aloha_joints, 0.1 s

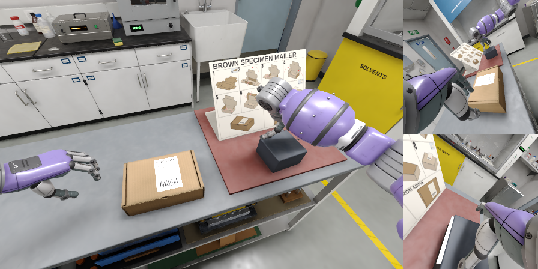R joints 60 52 -42 92 30 -115 120, 463 -426 102, 0 0 -100, -20 -98 0, 96, tips 18 -36 106, 21 130 107, 4 131 108, -12 131 105. L joints 69 76 -62 119 103 -37 -36, 424 177 180, 12 -23 -97, -44 86 -26, 42, tips 15 -19 125, 21 -75 126, 4 -75 126, -12 -76 122. Torso joints 471. Base. Head -17 46. Camera 144 -24 561, 67 -21 -72, -30 -96 0
[1.205, 1.319, -1.079, 2.079, 1.802, -0.641, -0.630, 0.44, 0.015, -0.019, 0.125, 0.021, -0.075, 0.126, 0.004, -0.075, 0.126, -0.012, -0.076, 0.122, 1.050, 0.904, -0.740, 1.605, 0.517, -2.008, 2.093, 1.00, 0.018, -0.036, 0.106, 0.021, 0.130, 0.107, 0.004, 0.131, 0.108, -0.012, 0.131, 0.105, 0.471, 0.000, 0.000, 0.000, -0.301, 0.800]

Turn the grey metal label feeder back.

[1.205, 1.319, -1.079, 2.080, 1.802, -0.641, -0.630, 0.44, 0.015, -0.019, 0.125, 0.021, -0.076, 0.126, 0.004, -0.076, 0.126, -0.013, -0.076, 0.122, 1.148, 1.010, -0.887, 1.744, 0.644, -2.002, 2.134, 1.00, 0.016, -0.037, 0.105, 0.021, 0.130, 0.107, 0.004, 0.130, 0.108, -0.012, 0.131, 0.105, 0.470, 0.000, 0.000, 0.000, -0.300, 0.800]
